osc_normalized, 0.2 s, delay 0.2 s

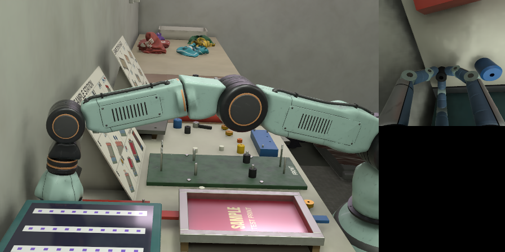R 693 -108 21, 12 0 -99, -51 86 -6, 16, tips 0 -17 146, 13 7 146, -14 8 146. Base. Camera 784 832 561, -36 -88 -30, -93 36 5

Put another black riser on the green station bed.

[-0.031, 0.023, 0.068, 0.000, 0.000, -0.014, 0.99, 0.000, 0.000, 0.000, 0.000, 0.000, 0.000, 0.000, 0.000, 0.000, 0.000, 0.000, 0.000]
